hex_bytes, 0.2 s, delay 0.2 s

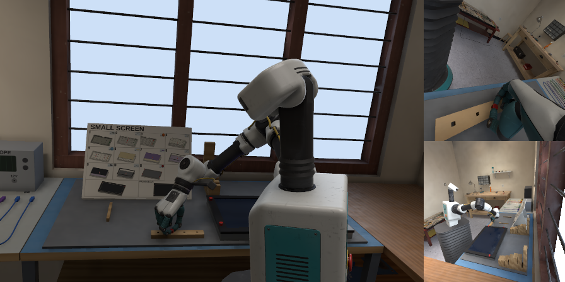R -83 595 1073, 0 100 0, -58 0 -82, 2, tips 18 34 105, 18 59 107, 7 43 70, -10 40 62, -21 40 56. Base. Camera 1433, 2 25 97, 100 -8 0

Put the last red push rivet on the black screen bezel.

8007FE7BD800800800FFF8008008008008008008008007F480180A7F37F88037ED800800800
